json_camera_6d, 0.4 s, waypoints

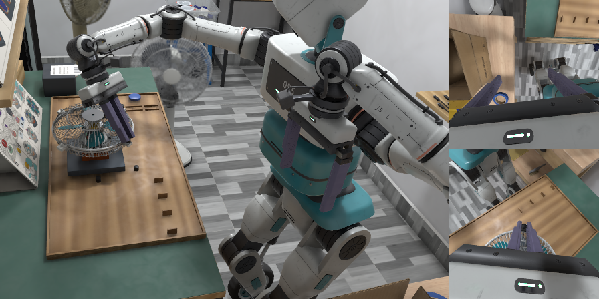R -269 -36 1259, 39 87 30, -49 47 -74, 14. L 160 65 903, -11 81 58, -45 -56 70, 128. Base. Camera 865, 10 -81 -58
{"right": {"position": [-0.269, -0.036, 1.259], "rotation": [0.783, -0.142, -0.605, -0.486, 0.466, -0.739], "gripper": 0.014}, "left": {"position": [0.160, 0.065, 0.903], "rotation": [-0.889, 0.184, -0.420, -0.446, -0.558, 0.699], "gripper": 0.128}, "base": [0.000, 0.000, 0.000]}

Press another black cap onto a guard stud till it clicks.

{"right": {"position": [-0.271, -0.032, 1.264], "rotation": [0.785, -0.133, -0.605, -0.488, 0.469, -0.736], "gripper": 0.000}, "left": {"position": [0.159, 0.065, 0.903], "rotation": [-0.889, 0.185, -0.419, -0.446, -0.558, 0.700], "gripper": 0.128}, "base": [0.000, 0.000, 0.000]}
